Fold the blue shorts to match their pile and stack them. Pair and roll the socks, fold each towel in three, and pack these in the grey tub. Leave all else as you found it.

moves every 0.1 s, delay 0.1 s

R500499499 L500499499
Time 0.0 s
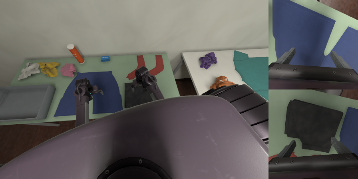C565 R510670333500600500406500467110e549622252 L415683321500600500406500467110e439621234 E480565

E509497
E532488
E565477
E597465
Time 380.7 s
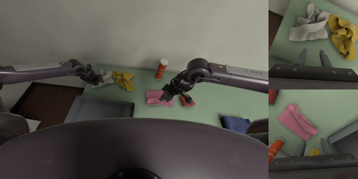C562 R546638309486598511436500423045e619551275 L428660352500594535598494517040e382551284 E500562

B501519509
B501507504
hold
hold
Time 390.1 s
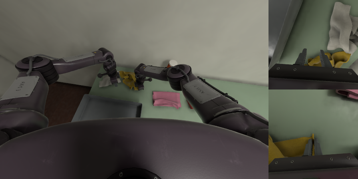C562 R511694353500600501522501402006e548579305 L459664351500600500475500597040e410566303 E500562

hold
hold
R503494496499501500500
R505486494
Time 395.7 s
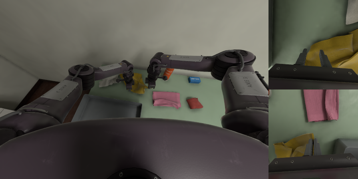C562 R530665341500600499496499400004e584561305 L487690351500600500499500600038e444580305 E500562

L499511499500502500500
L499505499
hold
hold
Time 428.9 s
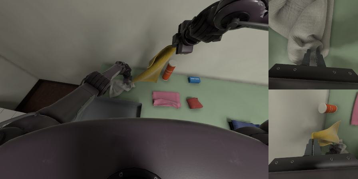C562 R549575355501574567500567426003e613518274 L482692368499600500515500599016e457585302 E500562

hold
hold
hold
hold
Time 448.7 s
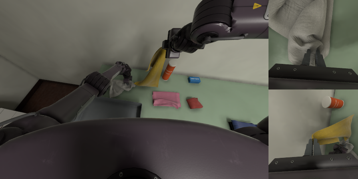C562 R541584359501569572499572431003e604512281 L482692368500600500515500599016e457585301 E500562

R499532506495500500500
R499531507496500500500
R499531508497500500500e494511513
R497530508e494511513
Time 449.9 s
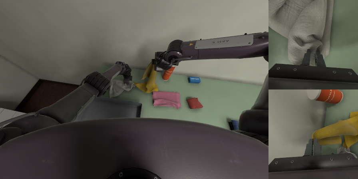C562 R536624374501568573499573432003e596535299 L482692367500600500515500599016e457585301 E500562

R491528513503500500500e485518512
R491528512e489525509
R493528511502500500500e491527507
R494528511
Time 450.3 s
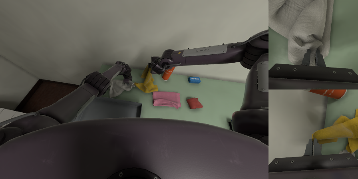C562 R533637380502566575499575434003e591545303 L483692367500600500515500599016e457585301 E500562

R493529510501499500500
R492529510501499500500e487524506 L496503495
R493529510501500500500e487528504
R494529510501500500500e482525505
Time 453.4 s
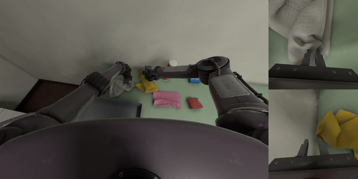C562 R527668391501564577500577436030e576569306 L483692367500600500515500599016e457585301 E500562

R498492495496502501540
R497485489492503502540
R495481484488504503540
R494482480485505504540
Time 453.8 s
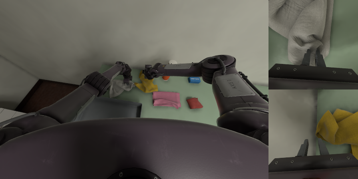C562 R526663387502572569495569428030e579566306 L483692367500600500515500599016e457585301 E500562

R493484480485504505540
R492489480485501505534
R492496481485499506500
R490502481486498507500
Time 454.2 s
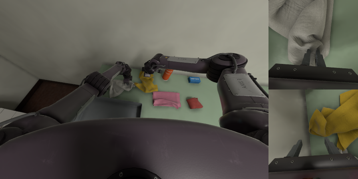C562 R523658378497586551488551415075e582564305 L483692367500600500515500599016e457585301 E500562

R490508481487498507500e499501500
R489512482487497508500e496503501 L496503495
R488516483487496509500
R487520483487496510500
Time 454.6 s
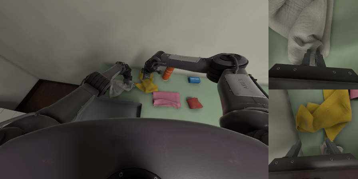C562 R519663371484593533487531406075e582566305 L483692368500600500515500599016e457585301 E500562

R486526483487496511500
R486530485488496512500
R489527488490496510500
R492519492494497507500
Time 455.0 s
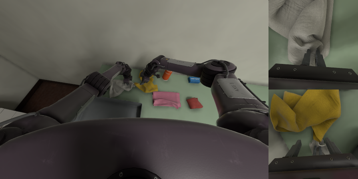C562 R513675364467593515489512401075e578573304 L483692367500600500515500599016e457585301 E500562

R495510495497499504500
hold
hold
hold
R498504499500500499500
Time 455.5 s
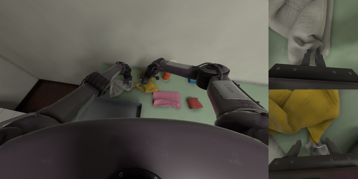C562 R512678363463592512490508401075e577575304 L483692368500600500515500599016e457585301 E500562

R496511499499501499500
R493517498497502499500
R492520498497502499500
R492522498497502498500
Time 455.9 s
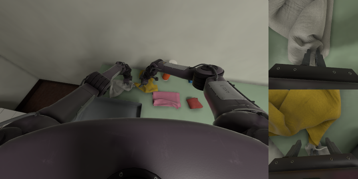C562 R510684363465593510488506401075e570579304 L483692368500600500515500599016e457585301 E500562

R493521498497502498500
R494516498497502499500
R496511499
R498505499
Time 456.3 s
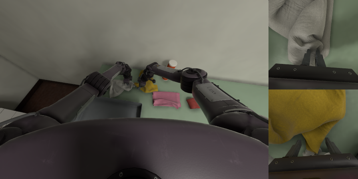C562 R508692363467594506485501401075e560583303 L483692367500600500515500599016e458585301 E500562

hold
R500499499
hold
hold
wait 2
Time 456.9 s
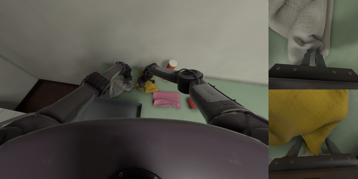C562 R508693363467594507485502401075e559584303 L483692367500600500515500599016e457585301 E500562

R500499498
hold
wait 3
R499500499
hold
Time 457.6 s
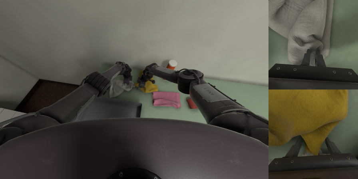C562 R508693363467594507485502401075e559584303 L483692367500600500515500599016e457585301 E500562

R499501498
R499501498
R499501498
R499501499
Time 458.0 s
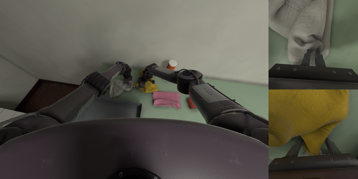C562 R507694363467594507485502401075e559584303 L483692367500600500515500599016e457585301 E500562

hold
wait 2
R500499499500500500460
R500499499500500500460
R500499498500500500460
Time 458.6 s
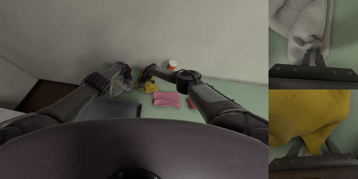C562 R507694363466594506485502401075e558584303 L483692367500600500515500599016e457585301 E500562

hold
hold
R499499499500500500460
R499499499500500499490
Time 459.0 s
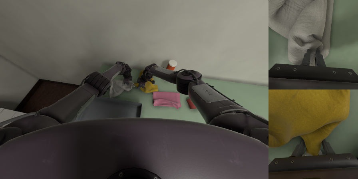C562 R507694363466594506485502401038e558584303 L483692367500600500515500599016e457585301 E500562

R499500498500500499490
R500500499500500500490
R500501499500500500490
R499501499500500500490
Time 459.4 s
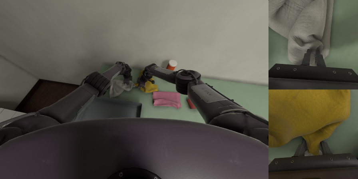C562 R507694363467594506485501401042e557584303 L483692368500600500515500599016e457585301 E500562

R499502499500500500490
R499501500501500500490
R499501500501500500490
R499501498500500500490
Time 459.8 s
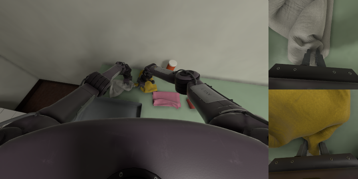C562 R507694363467594506485501401030e557585303 L483692368500600500515500599016e457585301 E500562

R499501499501500500490
R499501500501500500491
R499500500500500500491
R499501498500500500490
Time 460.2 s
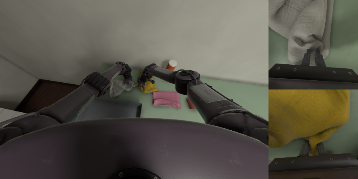C562 R507694363467594506486501401016e556585303 L483692368500600500515500599016e457585301 E500562

R499501500501501500492
hold
R499501498500500500494
R499501498500500500494
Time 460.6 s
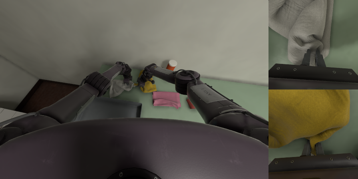C562 R507694363467594506485501401013e556585303 L483692368500600500515500599016e457585301 E500562

R499501498500500500494
hold
R499501499
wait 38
L496504496
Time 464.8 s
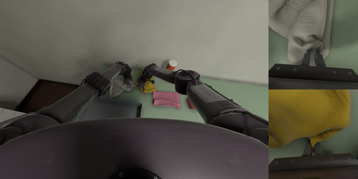C562 R507694363467594506485501401008e556585303 L483692368500600500515500599016e457585301 E500562

L496506495
L496506495
hold
L496506495
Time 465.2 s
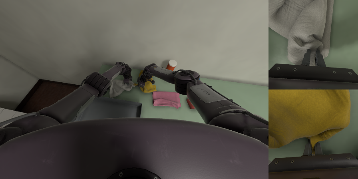C562 R507694363467594506485501401007e556585304 L483692368500600500515500599016e457586301 E500562

hold
hold
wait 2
R499498499
R499496499
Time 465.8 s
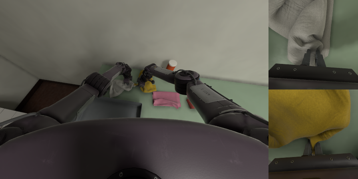C562 R507694363467594506485501401007e557585304 L483692368500600500515500599016e457586301 E500562

R499494499500500501500 L496506495
R500493499
R501493499
R500493499 L496505495
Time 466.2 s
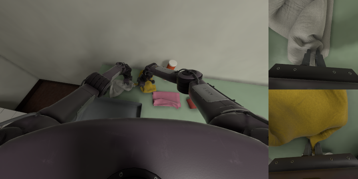C562 R507692363466594506485501401007e560583304 L483692368500600500515500599016e457586301 E500562

R500494499500500501500
R501494499
R501494499
R501494499
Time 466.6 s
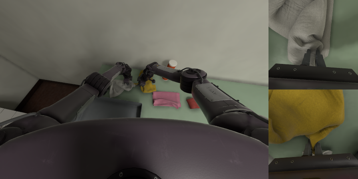C562 R507689363465594506485501401007e563582304 L483692368500600500515500599016e457586301 E500562

R500494499500500501500
R500494499 L496506495
R501494499
R501494499
